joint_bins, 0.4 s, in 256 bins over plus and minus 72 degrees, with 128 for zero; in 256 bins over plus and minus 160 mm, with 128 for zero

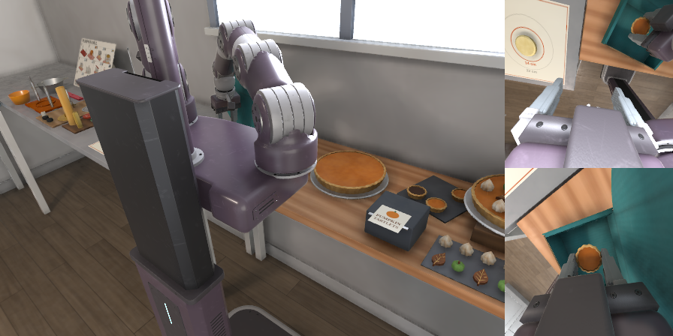R joints -58 68 1 58 3 41 -12, 365 318 119, 8 19 -98, 93 -38 0, 46. L joints 55 3 19 116 -1 42 -54, 236 442 282, 0 0 -100, 0 -100 0, 94. Torso joints 829. Base. Camera -446 -583 675, 61 59 -53, 66 -75 -9

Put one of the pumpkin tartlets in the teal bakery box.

127 139 126 117 128 131 129 122 128 128 128 128 128 128 128 255 128 128 128 128
